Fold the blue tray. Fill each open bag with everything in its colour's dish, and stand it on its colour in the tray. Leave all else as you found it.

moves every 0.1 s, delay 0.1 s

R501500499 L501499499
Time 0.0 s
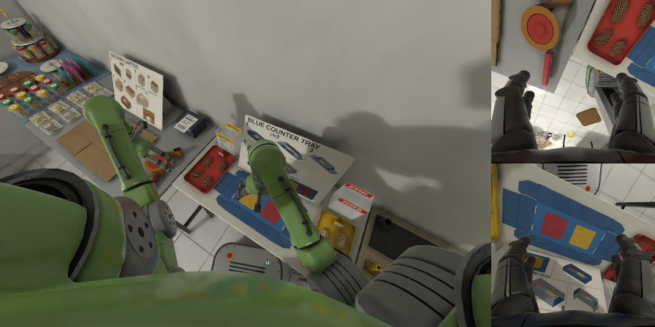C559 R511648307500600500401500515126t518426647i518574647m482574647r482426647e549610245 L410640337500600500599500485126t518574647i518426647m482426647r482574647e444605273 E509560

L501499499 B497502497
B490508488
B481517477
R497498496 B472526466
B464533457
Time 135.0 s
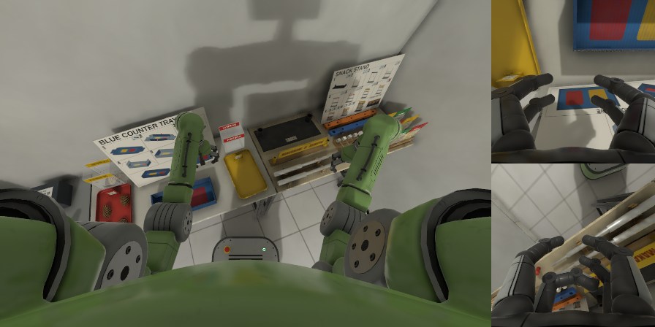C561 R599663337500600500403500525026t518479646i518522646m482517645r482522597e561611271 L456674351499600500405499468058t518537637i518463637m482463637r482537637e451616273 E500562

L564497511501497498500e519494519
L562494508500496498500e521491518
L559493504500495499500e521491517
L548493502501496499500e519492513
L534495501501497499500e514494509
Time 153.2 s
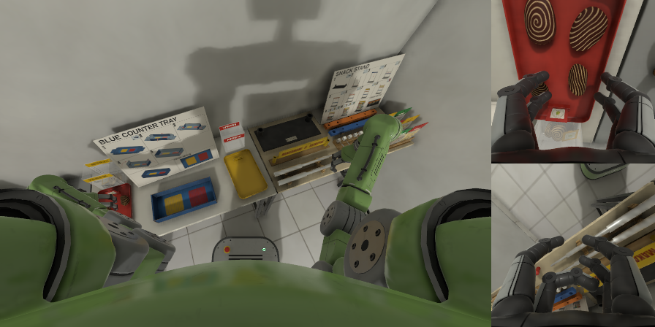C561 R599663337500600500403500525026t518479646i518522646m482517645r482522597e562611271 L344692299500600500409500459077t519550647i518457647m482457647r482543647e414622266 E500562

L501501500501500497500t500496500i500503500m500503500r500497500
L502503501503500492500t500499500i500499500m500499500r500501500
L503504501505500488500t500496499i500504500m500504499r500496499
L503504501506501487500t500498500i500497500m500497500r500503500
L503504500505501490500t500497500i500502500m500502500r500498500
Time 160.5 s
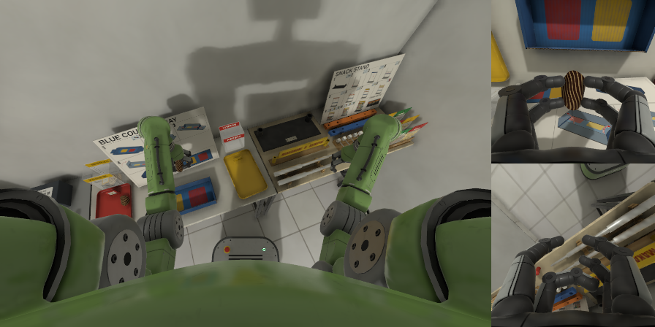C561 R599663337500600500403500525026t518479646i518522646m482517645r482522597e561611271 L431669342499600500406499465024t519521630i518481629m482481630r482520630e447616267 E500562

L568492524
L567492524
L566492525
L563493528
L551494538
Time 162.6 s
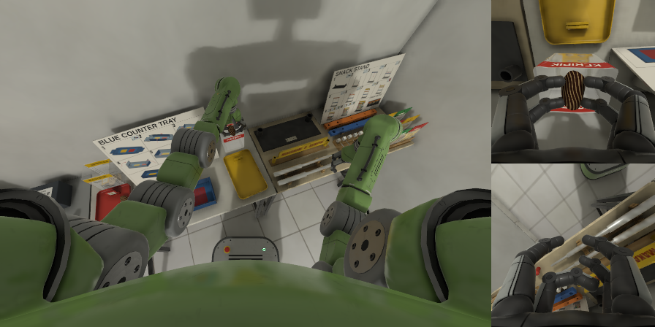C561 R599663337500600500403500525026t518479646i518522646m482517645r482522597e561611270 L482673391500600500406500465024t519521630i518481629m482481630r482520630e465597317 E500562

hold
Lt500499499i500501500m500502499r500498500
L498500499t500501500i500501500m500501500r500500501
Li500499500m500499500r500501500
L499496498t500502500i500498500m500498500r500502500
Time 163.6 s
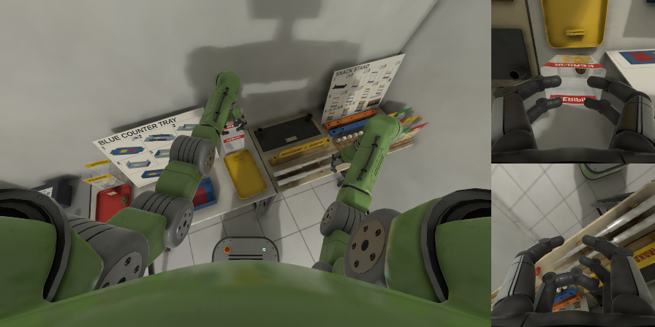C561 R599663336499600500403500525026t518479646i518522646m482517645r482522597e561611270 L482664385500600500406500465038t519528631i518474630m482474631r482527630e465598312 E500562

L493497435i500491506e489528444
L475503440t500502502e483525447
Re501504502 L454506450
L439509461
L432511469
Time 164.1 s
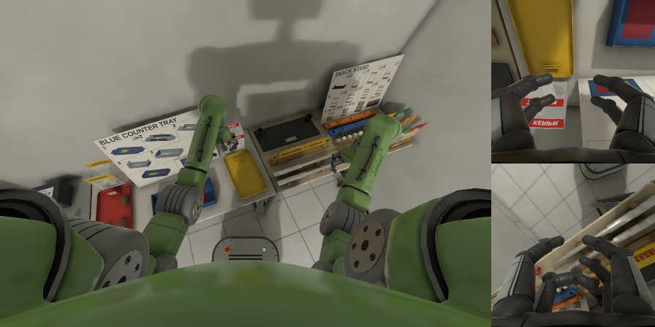C561 R599663337499600500403499525026t518479646i518522646m482517645r482522597e561612271 L470664357500600502406501465056t519536636i518463637m482463637r482537637e457612284 E500562

L429509474t500501501
L428509473
L429509472
L429509472
L428509473
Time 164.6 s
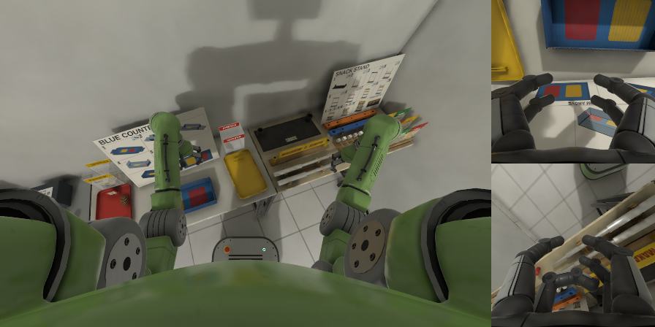C561 R599663337499600500403500525026t518479646i518522646m482517645r482522597e562612271 L433669343501600500406501465057t519537637i518463637m482463637r482537637e447617269 E500562

L429510473
L429509474
L428509473
L429509473
L430509472500498502500
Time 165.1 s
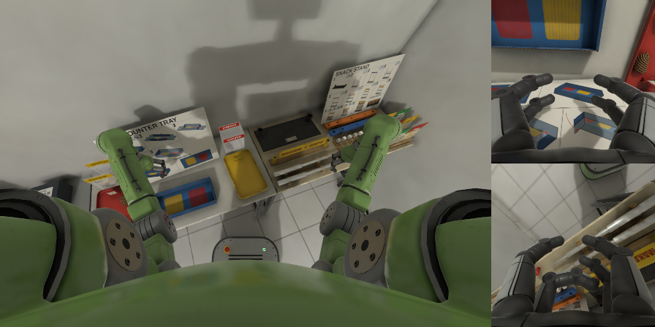C561 R599663337499600500403500525026t518479646i518522646m482517645r482522597e562612271 L396673329501600500406501465057t519537637i518463637m482463637r482537637e440620266 E500562

L432508468500490502500
L436508462500481501500
L445518464500478501500
L456532470500481501500
L469537480500489502500
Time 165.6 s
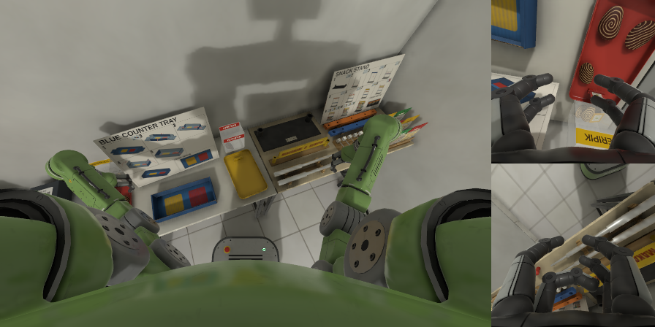C561 R599663337500600500403500525026t518479646i518522646m482517645r482522597e562612271 L364681313501600500418501443058t519537637i518463637m482463637r482537637e426621267 E500562

L481533489500496502500
L491521495
L497509498
hold
hold
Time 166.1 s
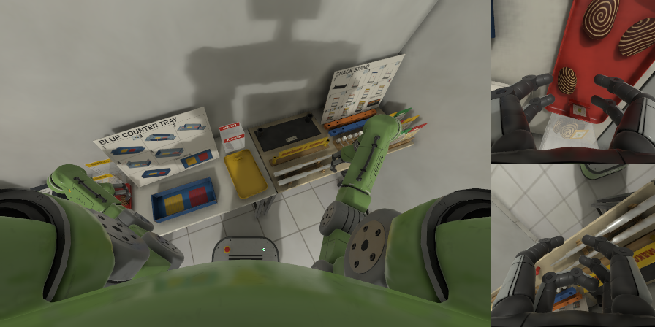C561 R599663337500600500403500525026t518479646i518522646m482517645r482522597e562612271 L356693308500600500422500438058t519537637i518463637m482463637r482537637e421624267 E500562

hold
hold
L501500499
L502500499
hold
hold
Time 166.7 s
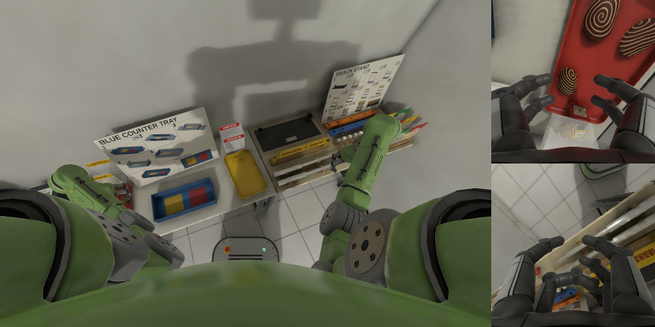C561 R599663337500600500403500525026t518479646i518522646m482517645r482522597e562612271 L357693308500600500422500438058t519537637i518463637m482463637r482537637e422624267 E500562

hold
L497497501503497507500t500503505i500496506m500496506r500504506
L493496504506495515500t500507509i500493509m500493509r500507509
L491494507509493523500i500494508r500506508
L490494509511491527500
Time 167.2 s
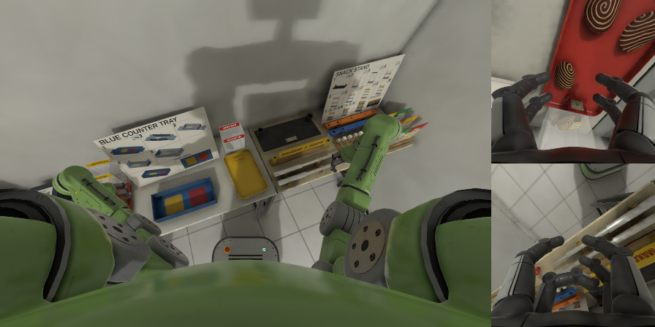C561 R599663337500600500403500525026t518479646i518522646m482517645r482522597e562612271 L354692310486599505425493434069t519542644i518457644m482457644r482543644e426626265 E500562

L492500507510493523500
L494508504507496515500
L497510502
L498508501
L499504500500500501500
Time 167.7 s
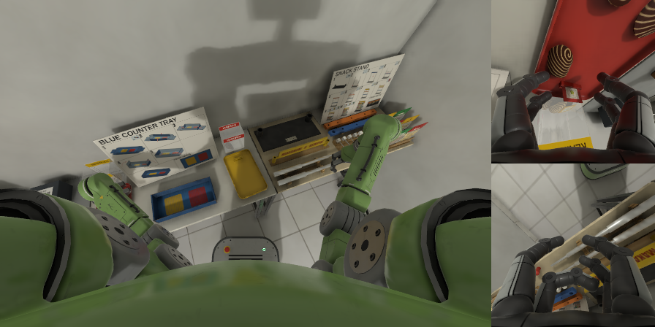C561 R599663337500600500403500525026t518479646i518522646m482517645r482522597e562612271 L350693313458590514435481426072t519544646i518456646m482456646r482544646e438632259 E500562

L501501498
L501500490
L500500483
L500499480
L500498481
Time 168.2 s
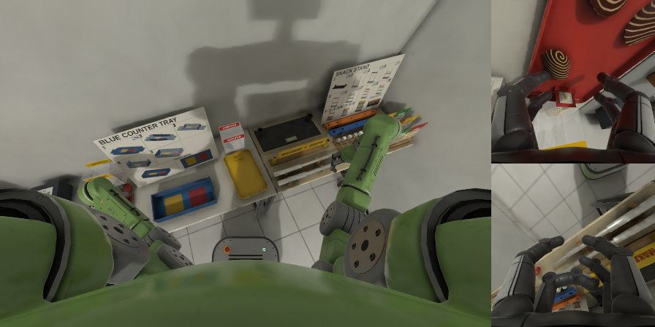C561 R599663337500600500403500525026t518479646i518522646m482517645r482522597e562612271 L350694309458590514435481426071t519544646i518456646m482456646r482544646e439633257 E500562

L499492490
L500487499500500499500
L503491501497503494500
L505497498494506487500e483496510
L508502494491510480500
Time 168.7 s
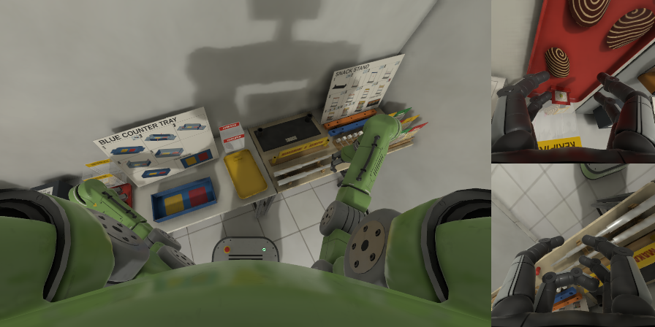C561 R599663337500600500403500525026t518479646i518522646m482517645r482522597e562612271 L351691305466593512431484430072t519544646i518456646m482456646r482544646e437631257 E500562

L510503492489513475500
L508502493490511478500
L506501495492508483500
L504500497495505490500
hold
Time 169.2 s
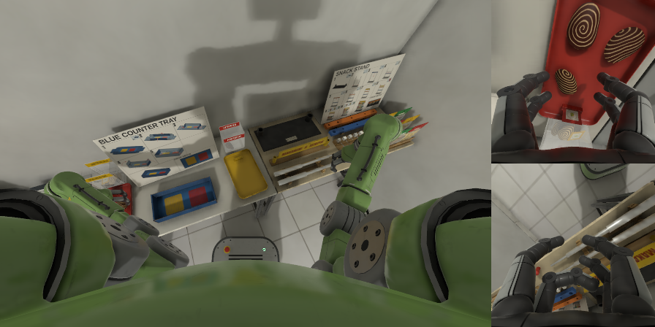C561 R599662337500600500403500525026t518479646i518522646m482517645r482522597e562612271 L356692303498600501418499443072t519544646i518456646m482456646r482544646e425626263 E500562

hold
hold
hold
hold
L499499500498493503500
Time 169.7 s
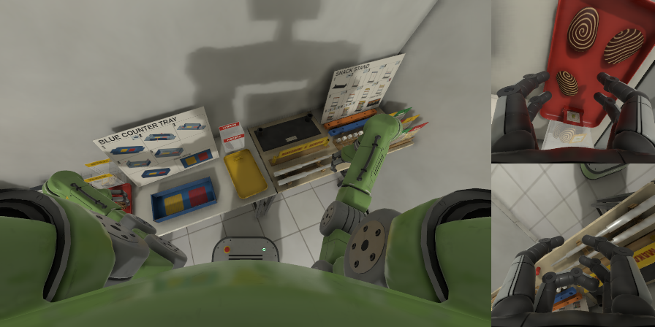C561 R599662337500600500403500525026t518479646i518522646m482517645r482522597e562612271 L356692302500600500417500444072t519544646i518456646m482456646r482544646e423625265 E500562

L499498500495486505500
L498497499492480508500
L497498499491477510500
L498504500493481508500
L499510500495488505500
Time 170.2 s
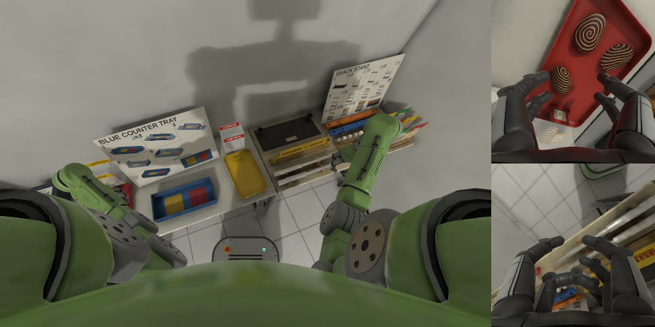C561 R599662337500600500403500525026t518479646i518522646m482517645r482522597e562612271 L355691302490599487439483423072t519544646i518456646m482456646r482544646e424625266 E500562

L499510499
L499507498
L495502493
L491500488
L488499487
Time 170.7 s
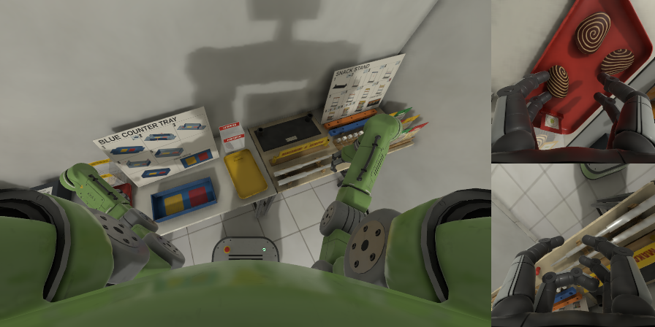C561 R599662337500600500403500525026t518479646i518522646m482517645r482522597e562612271 L353695300488598483445479419071t519544646i518456646m482456646r482544646e423625268 E500562

L489498488501500500500
L496496495505500497500
L503495503509500494500
L508496509511500492500
L511498511511500492500
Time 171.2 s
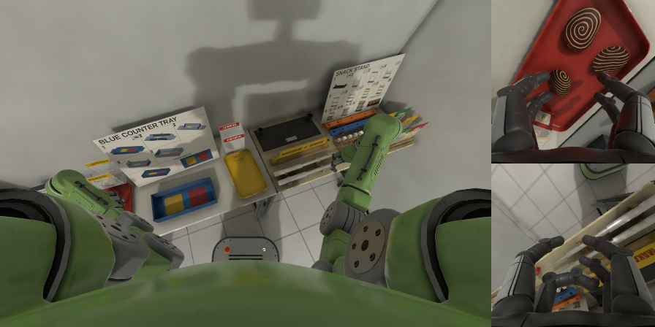C561 R599662337500600500403500525026t518479646i518522646m482517645r482522597e562612271 L351694299494599491444490418071t519544646i518456646m482456646r482544646e421624266 E500562

L508498507507500495500
L503499502
L500499500
hold
hold
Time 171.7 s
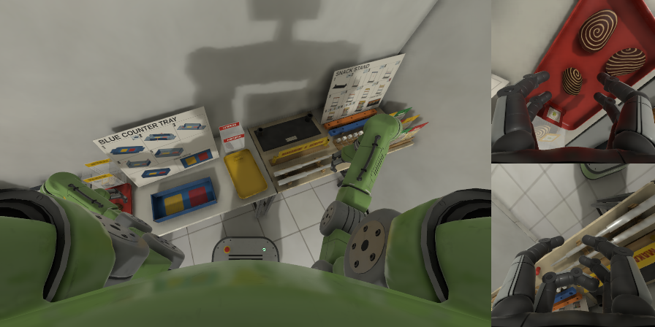C561 R599662337500600500403500525026t518479646i518522646m482517645r482522597e562612271 L353694302500600500444500417072t519544646i518456646m482456646r482544646e420624265 E500562

hold
hold
hold
hold
hold
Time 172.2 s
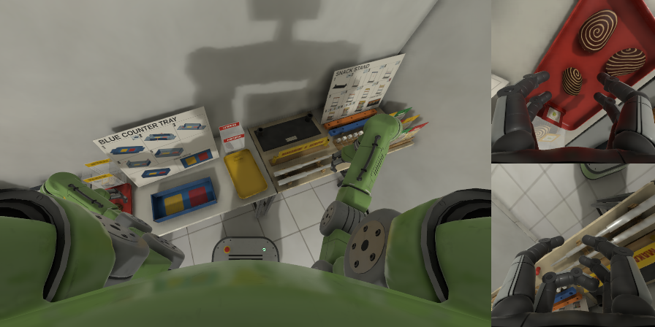C561 R599662337500600500403500525026t518479646i518522646m482517645r482522597e562612271 L353694302500600500444500417072t519544646i518456646m482456646r482544646e420624265 E500562

hold
L501502499t500496495i500504494m500505494r500495494
L501504499501499500500t500492490i500510487m500510487r500490487
L501505499t500489485i500512485m500511485r500489485
L501506499t500490489i500511490m500510490r500490490
L501507500t500493494i500508495m500508495r500491495
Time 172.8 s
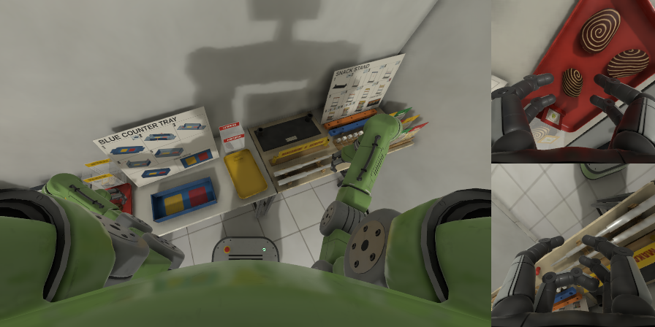C561 R599662337500600500403500525026t518479646i518522646m482517645r482522597e562612271 L353695302500600500444500417053t519535636i518467635m482467635r482534635e421624265 E500562

L501507500i500503499m500503499r500497499
L500506499t500497500i500503500m500504500r500496500
L500506499t500502503i500502499m500502499r500498499
L500506499t500503503i500507498m500506498r500493498
L501506499t500497499i500501500m500501500r500499500
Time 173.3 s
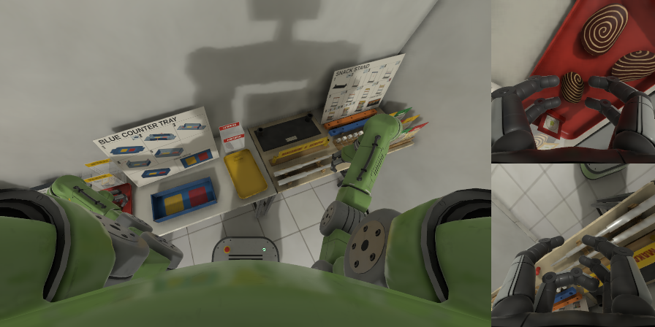C561 R599662337500600500403500525026t518479646i518522646m482517645r482522597e562612271 L353699302500600500444500417038t519528632i518474631m482474631r482526631e420625265 E500562

L501505499
L500504499
hold
hold
hold
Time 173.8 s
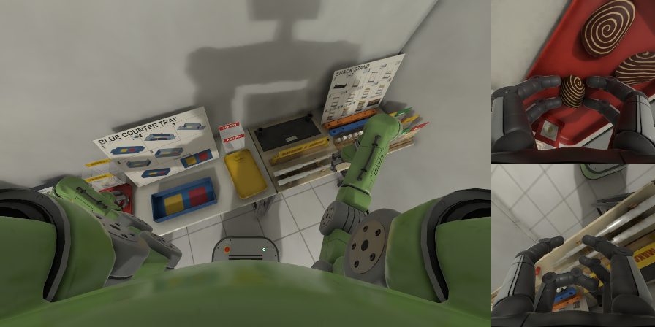C561 R599662337500600500403500525026t518479646i518522646m482517645r482522597e562612271 L353702302500600500444500417034t519525631i518475630m482475630r482524630e420626265 E500562

Lt500496500i500505500m500505500r500495500
hold
L501500500t500496500i500505500m500505500r500495500
Lt500497500i500505500m500505500r500500501
Lt500497500i500505500m500505500r500501500
Lt500502500i500499500m500505500
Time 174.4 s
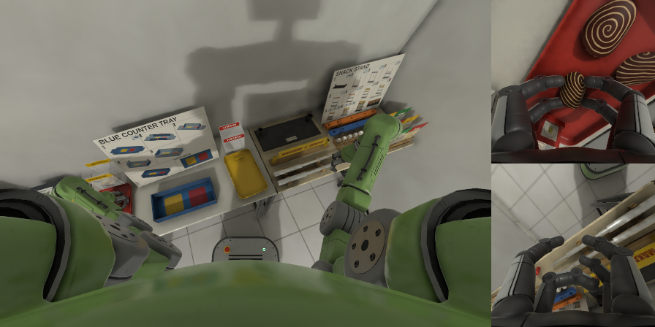C561 R599662337500600500403500525026t518479646i518522646m482517645r482522597e562612271 L353702302500600500444500417024t519520631i518481631m482482631r482520631e420626265 E500562

Li500498500m500505500
Lm500505500
Lm500505500
Lm500505500
Lm500505500
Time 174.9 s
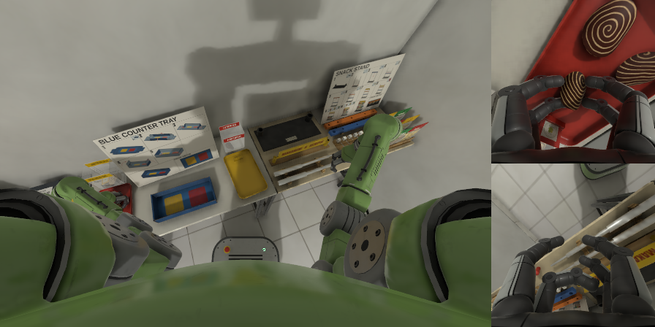C561 R599662337500600500403500525026t518479646i518522646m482517645r482522597e562612271 L353702302500600500444500417027t519523631i518480631m482489631r482521631e420626265 E500562

Lm500505500
Lm500505500
Lt500495499i500504499m500502498r500496499
Lt500493499i500507498m500503497r500494498
Lt500494498
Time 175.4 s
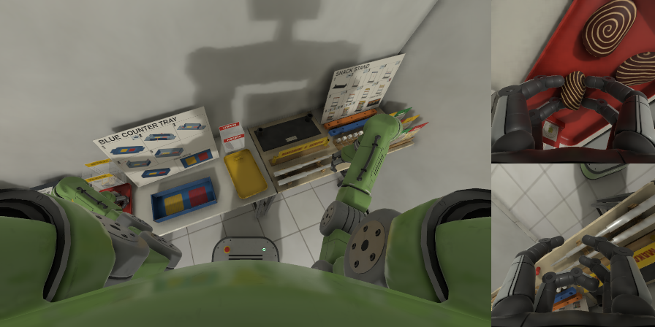C561 R599662337500600500403500525026t518479646i518522646m482517645r482522597e562612271 L353702302500600500444500417025t519521631i518481631m482495630r482520630e420626265 E500562

Li500507497m500503498r500495498
Li500506498m500503499
hold
Lt500496498m500502500
L501498499
